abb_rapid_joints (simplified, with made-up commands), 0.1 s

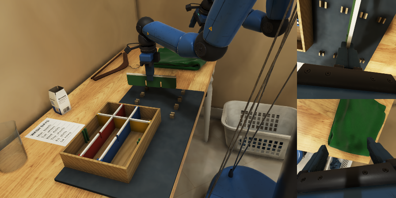R joints 23 -6 120 0 -86 113, 456 -375 231, 44 -18 -88, 59 -68 44, 94. L joints -23 19 79 0 -97 -146, 514 32 145, 0 0 -100, 19 -98 0, 5. Torso joints 832. Base. Camera 31 833 616, 45 -72 -53, -87 -49 -9
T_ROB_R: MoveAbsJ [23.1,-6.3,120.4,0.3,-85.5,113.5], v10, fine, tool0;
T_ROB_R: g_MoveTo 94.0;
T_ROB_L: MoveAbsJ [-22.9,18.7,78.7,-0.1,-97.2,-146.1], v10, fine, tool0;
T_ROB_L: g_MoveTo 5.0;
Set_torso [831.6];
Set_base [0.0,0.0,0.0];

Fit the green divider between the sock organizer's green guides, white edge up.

T_ROB_R: MoveAbsJ [23.0,-6.4,120.5,0.2,-85.6,113.5], v10, fine, tool0;
T_ROB_L: MoveAbsJ [-20.8,17.4,81.5,-0.1,-98.8,-137.7], v150, fine, tool0;
T_ROB_L: g_MoveTo 0.1;
Set_base [0.1,0.1,0.0];
